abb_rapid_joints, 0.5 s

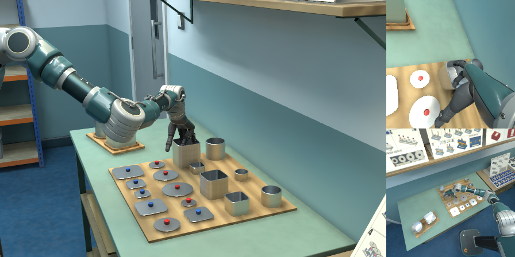R joints -25 52 31 91 55 -66 5, 355 -558 913, -18 10 -98, 91 -36 -21, 96, tips 16 -27 117, 31 130 109, 4 61 120, -20 132 110, -28 36 54. Torso joints 826. Base. Camera -1221 -682 1510, 95 4 -32, 3 -100 -2
MoveAbsJ [-25.1,51.5,30.9,91.4,55.1,-65.6,4.8], vmax, fine, tool0;
g_MoveTo 96.0;
Set_thumb [16.0,-26.9,116.7];
Set_index [30.8,129.9,109.5];
Set_middle [3.8,61.1,119.5];
Set_ring [-20.1,132.0,110.0];
Set_little [-27.6,35.9,54.2];
Set_torso [825.6];
Set_base [0.0,0.0,0.0];

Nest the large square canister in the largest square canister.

MoveAbsJ [-25.1,51.6,30.9,91.3,55.1,-65.7,4.9], vmax, fine, tool0;
Set_thumb [15.7,-28.3,116.2];
Set_index [32.6,133.8,106.5];
Set_middle [5.0,52.2,114.2];
Set_ring [-21.4,134.5,107.6];
Set_little [-27.8,35.1,55.0];
Set_base [0.1,0.0,0.0];
